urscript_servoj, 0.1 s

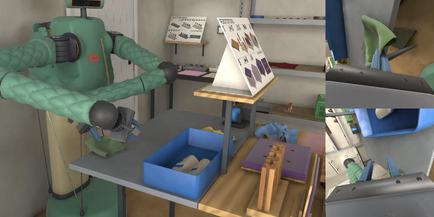R joints 87 76 -98 88 149 -74 -4, 731 -525 980, 0 85 -53, 0 -53 -85, 40. L joints 78 -18 -111 109 -144 104 35, 428 -370 827, 71 -6 -70, -70 6 -71, 3. Torso joints 662. Base. Camera 1311 -1423 1385, -44 85 -28, 88 47 2
servoj([1.5209, 1.3281, -1.7162, 1.5355, 2.5985, -1.2874, -0.0646]) # right
rq_move(162) # right
servoj([1.3698, -0.3135, -1.9384, 1.8966, -2.5077, 1.8214, 0.6073]) # left
rq_move(247) # left
set_torso([0.662])
set_base([0.000, 0.000, 0.0000])

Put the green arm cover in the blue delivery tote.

servoj([1.3870, -0.3059, -1.8975, 1.9200, -2.4881, 1.8485, 0.5898]) # left
rq_move(252) # left
set_base([0.000, 0.000, -0.0001])
